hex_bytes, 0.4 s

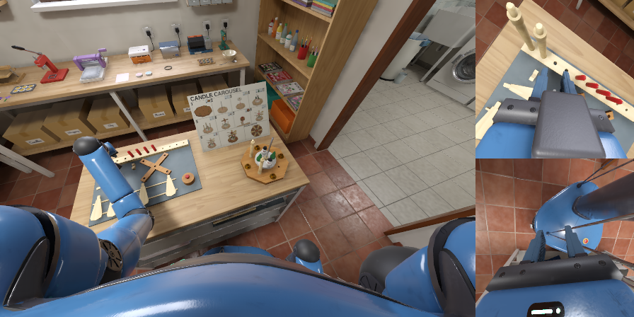R 217 801 -25, -2 94 -34, -80 -22 -56, 40. L -611 613 443, -40 82 40, 71 0 70, 29. Base. Camera 1498, 0 82 58, 100 0 0

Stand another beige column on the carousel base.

80080080080080080093391E6A78D180C7F47E3B25800800800
